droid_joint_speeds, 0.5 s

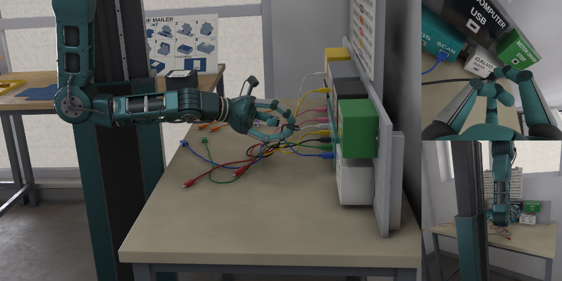R joints -85 -16 108 48 -30 37, 121 435 154, 38 90 -21, 92 -34 21, 21, tips 0 29 105, 11 6 150, -12 7 150. Torso joints 745. Base. Camera 1328 226 554, -94 2 -33, 4 100 -7

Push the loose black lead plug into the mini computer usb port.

[0.22, 0.05, -0.22, 1.26, -0.19, -1.16, 0.96, 0.000, 0.000, 0.000, 0.000, 0.000, 0.000, 0.000, 0.000, 0.000, 0.000, 0.000, 0.000, 0.000]
